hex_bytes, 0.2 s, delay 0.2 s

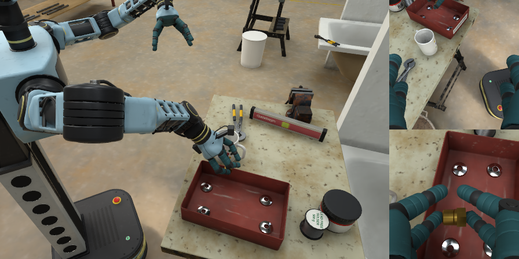R 109 613 525, 65 75 -10, -15 0 -99, 9, tips 19 -14 129, 19 11 128, -19 20 131, -19 -21 131. L -83 407 923, 19 63 -75, -97 4 -22, 112, tips 19 66 131, 19 -66 131, -19 -66 131, -19 66 131. Camera 1546, -1 67 74, 100 1 0

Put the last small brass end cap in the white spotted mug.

8385A98338E680E701FFF8008008008008008008008008008008008007FD8007FC800800800000800800800800800800800800800800800800
